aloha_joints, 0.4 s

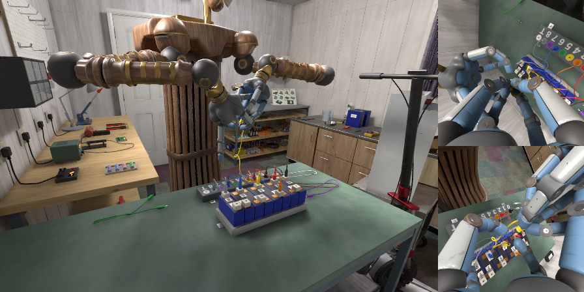R joints 78 85 -94 129 121 -65 29, 465 -185 322, -16 68 -71, 98 22 0, 24, tips 0 -22 163, 148 0 156, 0 22 162, -146 0 158. L joints 33 82 -88 139 63 -59 79, 457 -153 362, 17 -68 -72, -80 33 -50, 6, tips 0 12 179, 12 -1 180, 0 -13 179, -14 1 179. Torso joints 438. Base. Camera 1030 -773 529, -71 62 -33, 65 76 1
[0.571, 1.435, -1.535, 2.420, 1.094, -1.029, 1.380, 0.03, 0.000, 0.012, 0.179, 0.012, -0.001, 0.180, 0.000, -0.013, 0.179, -0.014, 0.001, 0.179, 1.368, 1.481, -1.647, 2.247, 2.112, -1.127, 0.505, 0.12, 0.000, -0.022, 0.163, 0.148, 0.000, 0.156, 0.000, 0.022, 0.162, -0.146, 0.000, 0.158, 0.438, 0.000, 0.000, 0.000]

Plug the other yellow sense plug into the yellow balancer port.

[0.545, 1.502, -1.595, 2.403, 1.113, -1.009, 1.189, 0.00, 0.000, -0.002, 0.170, -0.012, 0.000, 0.165, 0.000, 0.010, 0.165, 0.007, 0.000, 0.166, 1.439, 1.485, -1.619, 2.157, 2.190, -1.235, 0.375, 0.12, 0.000, -0.022, 0.163, 0.148, 0.000, 0.156, 0.000, 0.022, 0.163, -0.146, 0.000, 0.158, 0.439, 0.000, 0.000, 0.000]
